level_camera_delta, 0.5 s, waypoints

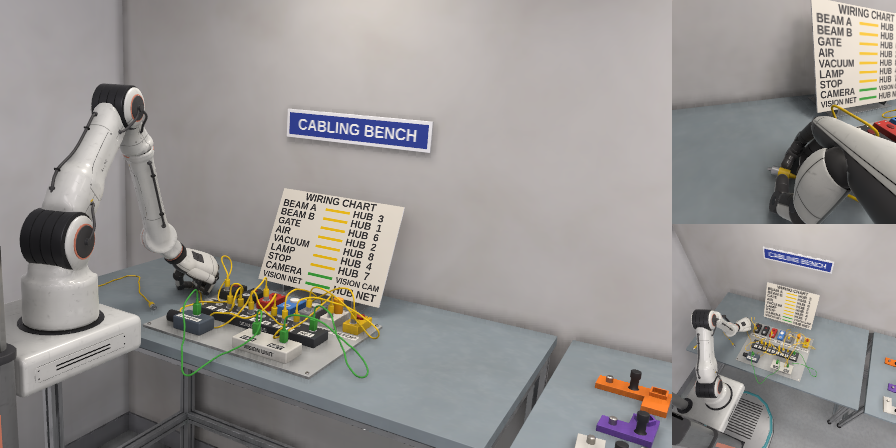R -400 674 1933, -21 86 47, 91 0 41, 0, tips 26 49 154, 26 81 156, 9 61 94, -13 58 84, -30 58 76. Base. Camera 671, 1 22 97, 100 -6 0

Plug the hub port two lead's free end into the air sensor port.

R497470496500500499499t500516494i502485493m500503495r499503495l499502496 B500500500
